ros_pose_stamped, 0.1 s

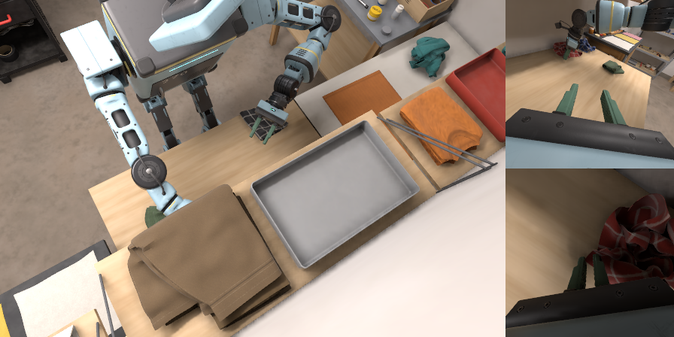R 713 -154 775, 24 20 -95, 69 -72 2, 14. L 400 110 931, 45 -82 -34, -87 -49 1, 43. Base. Camera 761 -284 1988, -24 27 -93, 54 83 10
right_pose: {position: {x: 0.7126, y: -0.1536, z: 0.7752}, orientation: {x: -0.915, y: -0.372, z: -0.149, w: 0.048}}
right_gripper: {position: 0.0140}
left_pose: {position: {x: 0.3996, y: 0.1099, z: 0.9313}, orientation: {x: 0.706, y: -0.412, z: 0.494, w: 0.296}}
left_gripper: {position: 0.0429}
base: {forward: 0.0000, left: 0.0000, turn_left: 0.000}

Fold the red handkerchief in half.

right_pose: {position: {x: 0.7137, y: -0.1566, z: 0.7712}, orientation: {x: -0.916, y: -0.371, z: -0.145, w: 0.049}}
right_gripper: {position: 0.0090}
left_pose: {position: {x: 0.4001, y: 0.1098, z: 0.9313}, orientation: {x: 0.707, y: -0.412, z: 0.494, w: 0.296}}
base: {forward: -0.0001, left: 0.0001, turn_left: 0.000}
